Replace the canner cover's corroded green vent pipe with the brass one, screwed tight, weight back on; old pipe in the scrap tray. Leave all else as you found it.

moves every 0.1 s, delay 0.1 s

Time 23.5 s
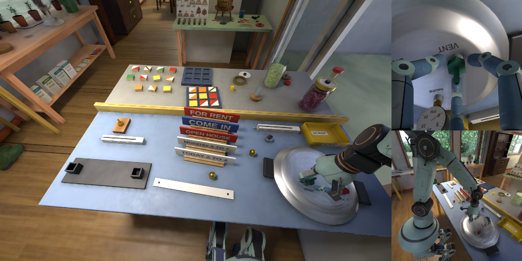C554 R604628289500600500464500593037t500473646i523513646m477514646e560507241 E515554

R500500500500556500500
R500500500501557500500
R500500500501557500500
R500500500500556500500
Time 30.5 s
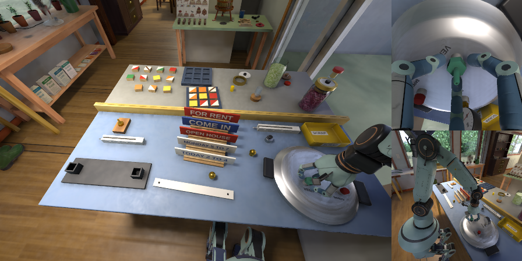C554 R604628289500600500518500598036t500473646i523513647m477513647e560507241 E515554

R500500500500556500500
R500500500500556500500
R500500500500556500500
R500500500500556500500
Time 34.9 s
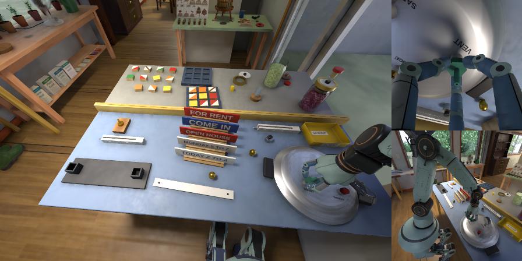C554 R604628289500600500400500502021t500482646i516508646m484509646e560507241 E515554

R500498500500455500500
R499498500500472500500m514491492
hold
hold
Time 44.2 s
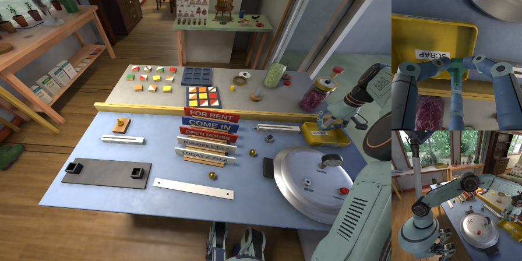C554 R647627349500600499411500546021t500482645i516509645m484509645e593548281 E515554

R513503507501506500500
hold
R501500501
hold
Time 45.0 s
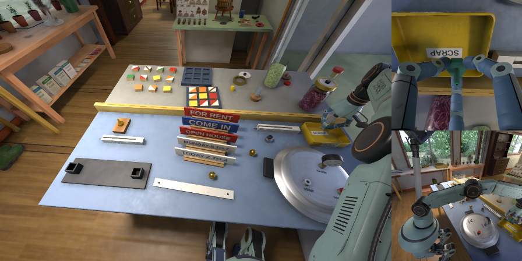C554 R652628351500600500415500553021t500482645i516509645m484509645e598558283 E515554

R504515493
R504521494
R502523497
R501520499
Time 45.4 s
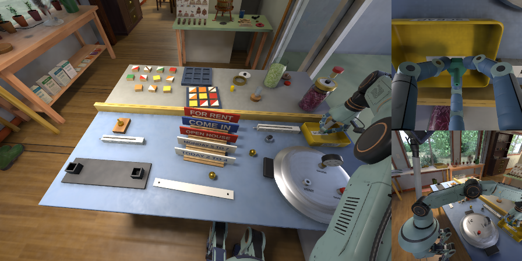C554 R653635349500600500415500553021t500482645i516509645m484509645e598558283 E515554

R500514500
R500509500
R500506500
hold
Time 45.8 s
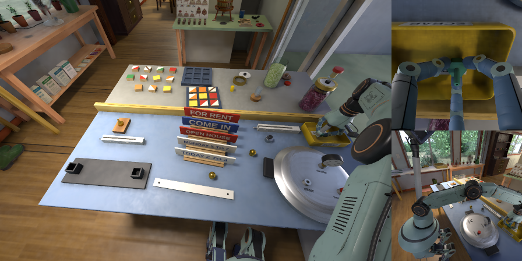C554 R653641349500600500415500553021t500482645i516509645m484509645e599560283 E515554

R500501500
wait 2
Rt500505498i493496497m507496497
R500501500500499500500t500501500i499500500m501500500
R500500500500498500500t500498500i502501500m498501500
R500499500t500496500i503502500m497502500
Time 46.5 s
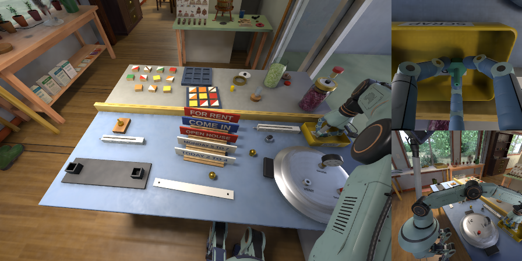C554 R653641349500600500415500552022t500481646i517510646m483510646e599560284 E515554

R500491500m497502500
R500479500i502501500m498501500
R499466500t500498500i502501500m498501500
R496458499500499500500t500493501i506503501m495503501
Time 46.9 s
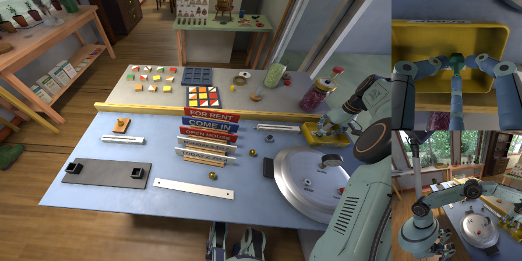C554 R653635349500600500414500552029t500477646i519511646m480511646e599558283 E515554

R483459498500496500500i506503501m495503501
R470464497500494500500i505503501
R462468496500493500500t500498500
R460471496500493501500m499501500
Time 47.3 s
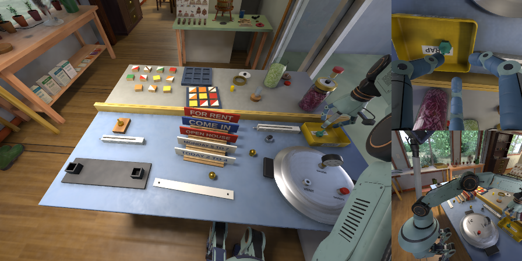C554 R645618348501600500411501546041t500471647i525514647m475514647e593547280 E515554

R461473497499493501500m499501500
R464476497499493501500
R473482497500494500500
R481487498500496500500
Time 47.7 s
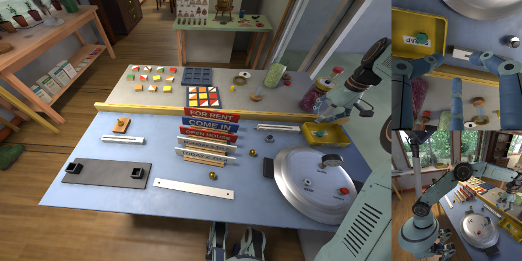C554 R628607347500600500407500536043t500470646i526515647m474515647e582534275 E515554

R491494499
hold
hold
hold
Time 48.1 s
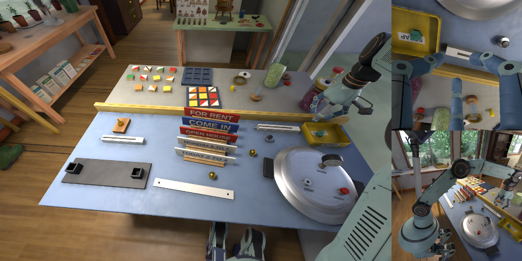C554 R625605346500600500406500534043t500470646i526515647m474515647e579530273 E515554

hold
B499503500
B499507500
B498512499
R499499501 B497516499
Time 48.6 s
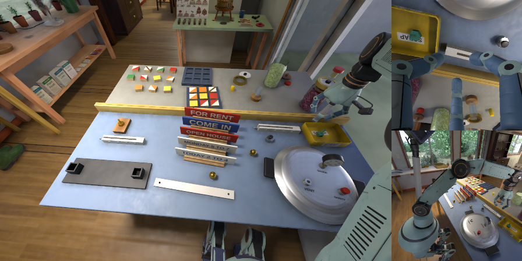C554 R625605346500600500406500534043t500470646i526515647m474515647e579531273 E515554

B496521499
R499500500 B495525500
B495528499
B494531499
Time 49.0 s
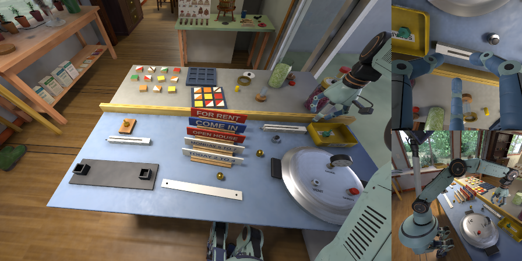C554 R625605347500600500406500534043t500470646i526515647m474515647e579531273 E515554

B494533499
B494535499
B493537499
B493538499
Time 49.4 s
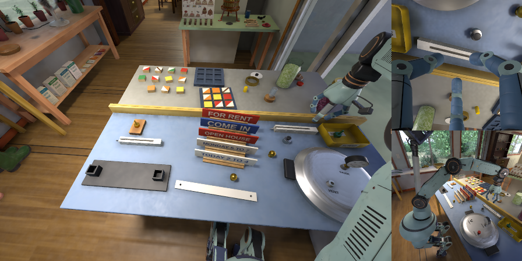C554 R625605347500600500406500534043t500470646i526515647m474515647e579531273 E515554

B493538499
B493537499
B494535499
B494534499
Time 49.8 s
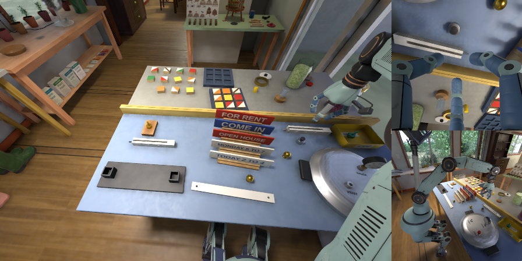C554 R625605347500600500406500534043t500470646i526515647m474515647e579530273 E515554

B494531499
B495528499
B496525499
B496521499
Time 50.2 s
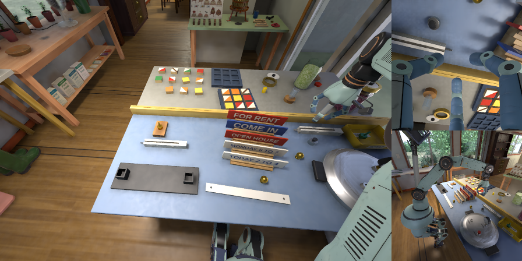C554 R625605347500600500406500534043t500470646i526515647m474515647e580530273 E515554

B497517499
B498512500
B499507500
hold
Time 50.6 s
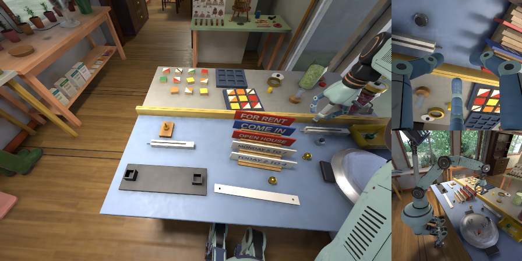C554 R625605347500600500406500534043t500470646i526515647m474515647e580530273 E515554

hold
hold
hold
hold
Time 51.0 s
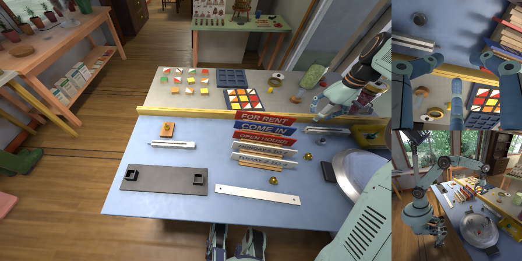C554 R625605347500600500406500534043t500470646i526515647m474515647e579530273 E515554

R488500501500497500500
R475500501500493500500
R460500502500489500500
R451500503500487500500
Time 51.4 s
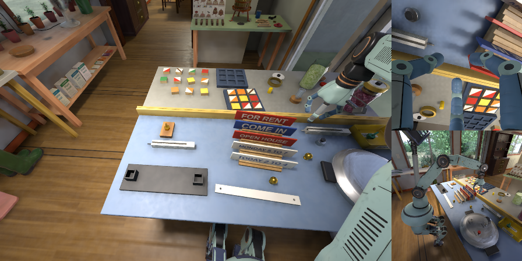C554 R618605347500600500404500528043t500470646i526515647m474515647e577528272 E515554

R446500504500486500500
R445500504500485500500
R445500503500485501500
R444500503500485501500
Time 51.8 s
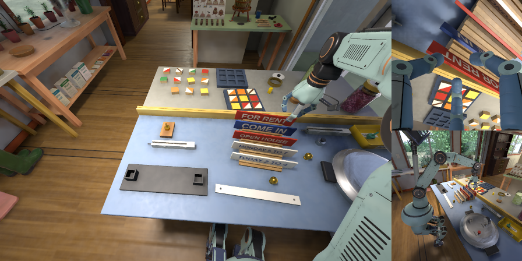C554 R595605349501600500400501506043t500470646i526515647m474515647e567523269 E515554

R444500503500485500500
R445500504500485500500
R445500504500486501500
R444500503500486501500
